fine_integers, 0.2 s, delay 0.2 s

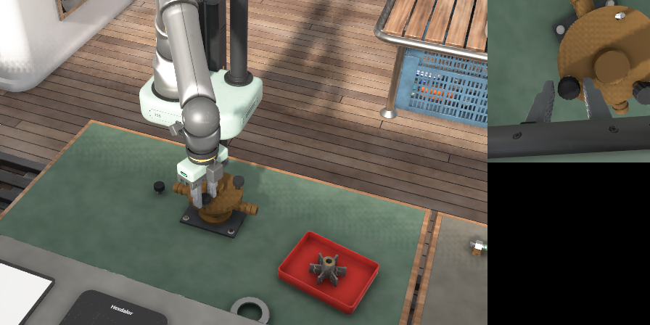R 524 307 113, 0 0 -100, -94 34 0, 35. Camera 1408 740 1081, -70 -27 -66, -37 93 1
52397,30683,11291,18039,-25713,-32,3489

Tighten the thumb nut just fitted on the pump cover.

52334,30725,11260,27330,-15437,-31,3488
